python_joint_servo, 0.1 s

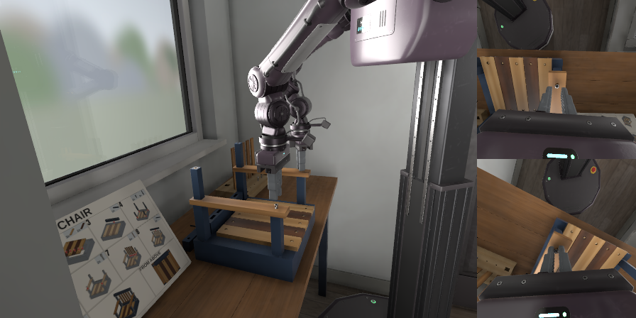R joints 38 54 -84 119 -69 -42 149, 261 -179 222, 0 0 -100, 7 100 0, 8. L joints 84 17 -121 90 -57 -6 124, 433 66 248, 0 0 -100, 62 78 0, 18. Torso joints 946. Base. Camera 629 712 546, -16 -95 -29, -98 18 -7
right.servo_j([0.670, 0.944, -1.461, 2.076, -1.197, -0.740, 2.599])
right.gripper.move(0.008)
left.servo_j([1.470, 0.300, -2.107, 1.571, -1.003, -0.099, 2.167])
left.gripper.move(0.018)
torso.move(0.946)
base.move(0.000, 0.000, 0.000)

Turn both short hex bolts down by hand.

right.servo_j([0.670, 0.945, -1.459, 2.077, -1.199, -0.739, 2.608])
right.gripper.move(0.000)
